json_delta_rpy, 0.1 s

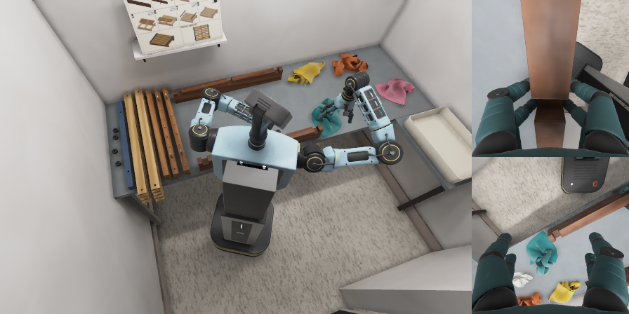R 363 -351 315, 0 0 -100, 0 100 0, 112, tips 19 -66 131, 19 66 131, -19 66 131, -19 -66 131. L 277 -32 56, 0 1 -100, -87 -49 -1, 31, tips 19 24 130, 19 -24 130, -19 -24 130, -19 24 130. Base. Camera -447 -5 1245, 47 8 -88, 20 -98 2

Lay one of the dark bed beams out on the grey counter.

{"left": {"grip": 0.16, "thumb": {"thumb_x": 0.0, "thumb_y": 9.5, "thumb_z": 3.0}, "index": {"index_x": 0.0, "index_y": -15.5, "index_z": 6.5}, "middle": {"middle_x": 0.0, "middle_y": -15.5, "middle_z": 6.5}, "ring": {"ring_x": 0.0, "ring_y": 15.1, "ring_z": 6.5}}}
